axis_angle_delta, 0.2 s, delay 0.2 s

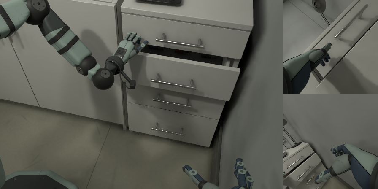R 479 -327 335, 34 88 -33, 92 -39 -7, 81, tips 13 -10 103, 18 89 104, 3 90 105, -11 90 102. L 638 235 133, 70 43 -58, -49 -31 -82, 0, tips 54 -80 67, 19 -68 88, 4 -71 93, -11 -66 89. Camera 249 -457 805, 33 56 -76, 86 -51 0

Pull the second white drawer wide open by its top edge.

right position: 0.0 0.0 0.0; rotation: -0.32 -0.94 -0.15 0.1
left position: 0.7 0.6 -2.9; rotation: -0.64 -0.27 -0.72 0.2; index: 0.0 0.0 0.0; middle: 0.0 0.0 0.0; ring: 0.0 0.0 0.0
